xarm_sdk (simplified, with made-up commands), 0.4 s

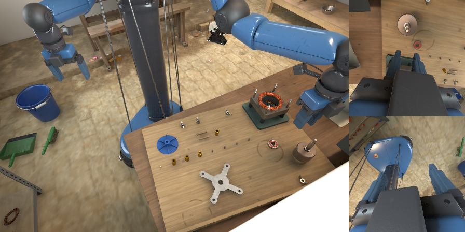R 216 -245 158, 0 0 -100, 0 -100 0, 94. L 481 511 151, -1 0 -100, 27 -96 0, 28. Base. Camera 812 155 635, -62 -3 -79, 3 100 -6
right.set_servo_cartesian([215.7, -244.5, 158.5, -179.9, -0.1, 0.0])
right.set_gripper_position(850)
left.set_servo_cartesian([480.5, 511.5, 151.3, -179.9, 0.3, 15.5])
left.set_gripper_position(250)
base.move(0.0, 0.0, 0.0)

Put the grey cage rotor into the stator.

right.set_servo_cartesian([215.6, -244.7, 158.5, -179.9, -0.1, 0.0])
left.set_servo_cartesian([527.6, 534.5, 156.5, -179.8, -0.1, 15.5])
base.move(-0.3, -0.1, 0.0)
